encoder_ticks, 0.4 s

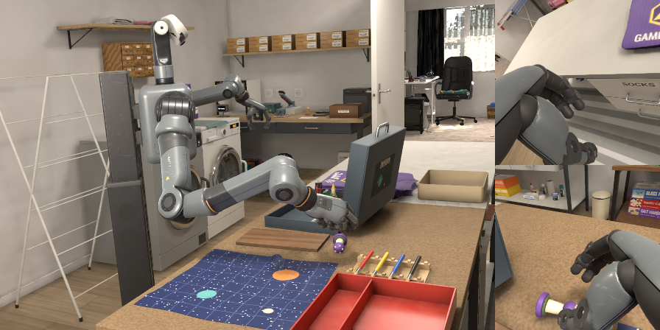R joints -9 29 40 104 64 -75 13, 440 -534 88, 28 57 -77, 89 -45 -1, 48, tips 17 14 123, 26 79 124, 6 79 125, -13 41 67. L joints -34 74 38 133 65 -71 35, 421 448 234, 0 2 -100, -99 -17 -1, 44, tips 17 -16 123, 26 -77 124, 6 -77 124, -13 -41 66. Torso joints 638. Base. Camera -6 -1910 546, 15 97 -19, 98 -16 -5
1951,2377,2505,3232,2775,1190,2200,48,17,14,123,26,79,124,6,79,125,-13,41,67,1656,2895,2486,3564,2785,1241,2448,44,17,-16,123,26,-77,124,6,-77,124,-13,-41,66,638,0,0,2048

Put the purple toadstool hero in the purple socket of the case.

1955,2375,2497,3219,2777,1196,2187,47,17,15,124,26,79,124,6,78,125,-13,41,67,1656,2896,2485,3564,2785,1241,2449,44,17,-16,123,26,-76,124,6,-77,124,-13,-41,66,638,0,0,2048
